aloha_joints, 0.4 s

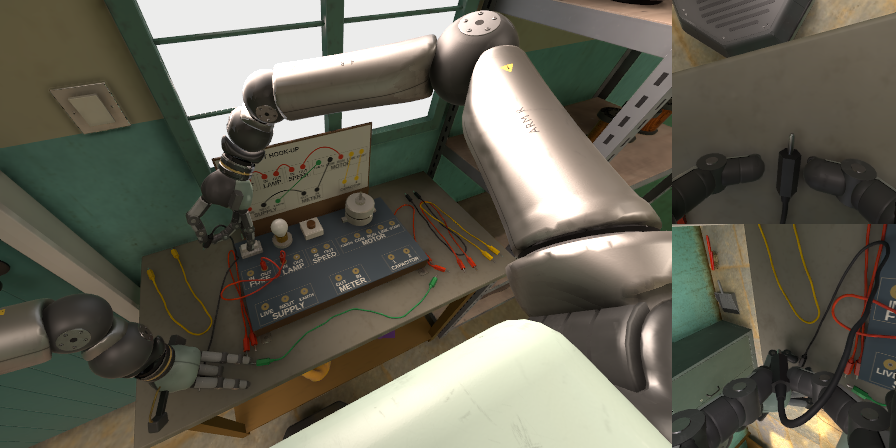R joints 108 22 -112 91 -40 35 -100, 537 66 234, -17 57 -80, 2 -81 -58, 5, tips 0 -15 145, 23 84 143, 0 8 147, -23 79 145. L joints 91 47 -123 127 -56 -13 54, 352 184 6, -6 -14 -99, 32 94 -15, 23, tips 0 21 129, 23 -102 129, 0 -20 131, -23 -103 129. Torso joints 759. Base. Head -24 49. Camera 127 -30 662, 60 -27 -76, -41 -91 0
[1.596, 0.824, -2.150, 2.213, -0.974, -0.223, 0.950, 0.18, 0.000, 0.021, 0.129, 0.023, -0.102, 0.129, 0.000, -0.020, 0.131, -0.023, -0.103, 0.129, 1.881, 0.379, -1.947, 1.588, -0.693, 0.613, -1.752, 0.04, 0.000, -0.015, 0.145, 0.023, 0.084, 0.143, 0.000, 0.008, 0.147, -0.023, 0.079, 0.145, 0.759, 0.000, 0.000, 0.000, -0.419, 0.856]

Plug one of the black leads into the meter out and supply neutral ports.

[1.592, 0.823, -2.151, 2.211, -0.970, -0.227, 0.947, 0.11, 0.000, 0.016, 0.129, 0.023, -0.102, 0.129, 0.000, -0.014, 0.131, -0.023, -0.103, 0.129, 1.881, 0.380, -1.947, 1.588, -0.693, 0.613, -1.752, 0.00, 0.000, 0.015, 0.128, 0.023, 0.088, 0.140, 0.000, -0.032, 0.117, -0.023, 0.079, 0.145, 0.759, 0.000, 0.000, 0.000, -0.418, 0.856]
